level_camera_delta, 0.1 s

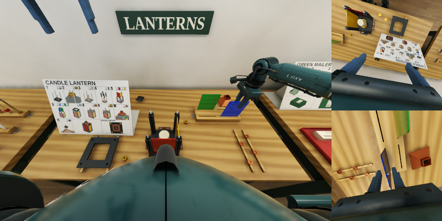R 389 419 419, -1 100 0, 1 0 100, 29. L -250 73 354, 0 100 0, -100 0 0, 110. Base. Head 0 49. Camera 566, 0 75 66, 100 0 0

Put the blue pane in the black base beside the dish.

R500499500500500500471 B500500500
